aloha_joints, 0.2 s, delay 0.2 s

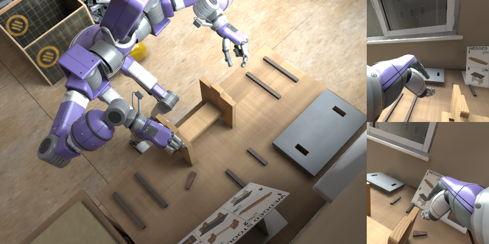R joints 121 70 -53 125 -114 72 -118, 552 -212 236, 35 28 -89, 94 -6 34, 21, tips 15 22 124, 15 72 126, 7 43 74, -10 40 66. L joints 131 57 -60 126 61 -83 92, 549 136 266, 37 -43 -82, -92 -31 -25, 17, tips 16 -25 125, 16 -70 126, 6 -43 74, -10 -40 66. Torso joints 244. Base. Camera 965 -508 1332, -36 29 -89, 79 61 -12
[2.287, 0.997, -1.039, 2.207, 1.071, -1.446, 1.601, 0.18, 0.016, -0.025, 0.125, 0.016, -0.070, 0.126, 0.006, -0.043, 0.074, -0.010, -0.040, 0.066, 2.107, 1.216, -0.923, 2.178, -1.985, 1.253, -2.060, 0.22, 0.015, 0.022, 0.124, 0.015, 0.072, 0.126, 0.007, 0.043, 0.074, -0.010, 0.040, 0.066, 0.244, 0.000, 0.000, 0.000]

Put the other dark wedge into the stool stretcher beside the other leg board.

[2.346, 0.571, -1.063, 1.932, 1.096, -1.657, 2.168, 0.18, 0.015, -0.025, 0.125, 0.015, -0.070, 0.125, 0.006, -0.043, 0.074, -0.010, -0.040, 0.066, 2.032, 1.166, -1.012, 1.972, -1.904, 1.220, -2.456, 0.22, 0.015, 0.022, 0.124, 0.015, 0.072, 0.126, 0.006, 0.043, 0.074, -0.010, 0.041, 0.066, 0.242, 0.000, 0.000, 0.000]
